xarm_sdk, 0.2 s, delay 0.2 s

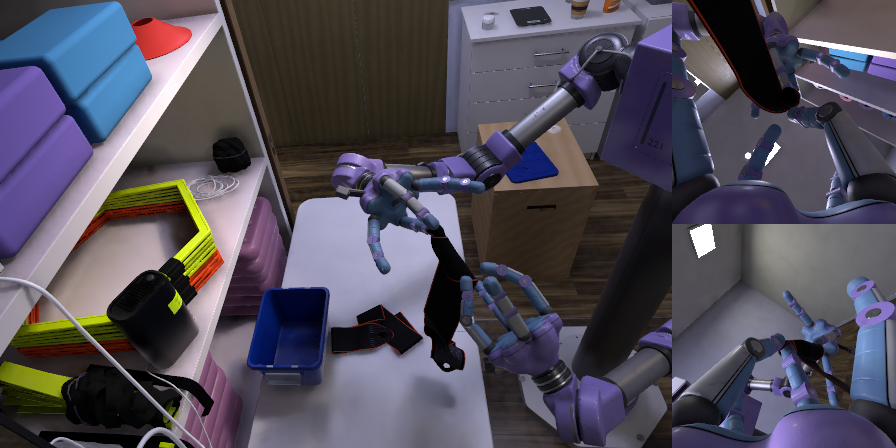R 692 -135 549, 1 99 14, -21 14 -97, 0, tips 0 -11 182, 116 0 177, 0 7 182, -115 0 177. L 675 -32 485, 0 -88 47, 91 -20 -37, 20, tips 0 20 179, 146 0 157, 0 -20 178, -144 0 159. Camera 1078 303 1140, -30 -66 -69, -83 54 -15
right.set_servo_cartesian([692.5, -135.2, 549.5, -81.6, 12.2, 1.4])
right.set_gripper_position(0)
right.move_thumb(0.0, -11.3, 182.2)
right.move_index(115.5, 0.0, 176.9)
right.move_middle(-0.3, 6.8, 182.3)
right.move_ring(-115.1, -0.1, 177.1)
left.set_servo_cartesian([674.6, -32.0, 484.7, -38.1, 52.9, -134.6])
left.set_gripper_position(88)
left.move_thumb(0.0, 20.0, 178.7)
left.move_index(146.0, 0.0, 157.5)
left.move_middle(-0.1, -19.7, 178.4)
left.move_ring(-144.0, 0.0, 159.4)

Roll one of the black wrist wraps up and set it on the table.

right.set_servo_cartesian([692.5, -135.2, 549.5, -81.5, 12.2, 1.4])
right.move_thumb(0.0, 3.9, 173.8)
right.move_index(115.1, 0.0, 177.1)
right.move_middle(0.2, -10.7, 173.3)
right.move_ring(-115.3, 0.0, 177.0)
left.set_servo_cartesian([674.8, -33.2, 482.0, -37.1, 51.5, -133.7])
left.set_gripper_position(87)
left.move_thumb(0.0, 20.1, 178.7)
left.move_index(146.0, 0.0, 157.4)
left.move_middle(-0.1, -19.9, 178.3)
left.move_ring(-147.4, 0.0, 156.0)
